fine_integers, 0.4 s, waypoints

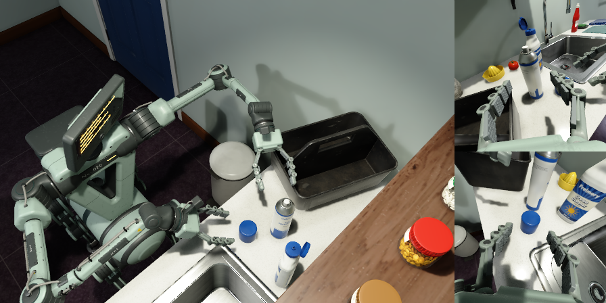R 571 153 80, 46 68 -57, 83 -56 0, 76. L 596 338 151, 81 -51 -30, -53 -85 0, 84. Camera 924 -178 1129, -43 40 -81, 68 73 0
57115,15289,7999,-21685,-11588,-11283,7600,59602,33808,15149,22036,-6354,16248,8401

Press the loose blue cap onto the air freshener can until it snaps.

58422,17106,6485,-21686,-11582,-11280,7600,59604,33789,15154,22037,-6360,16247,8400
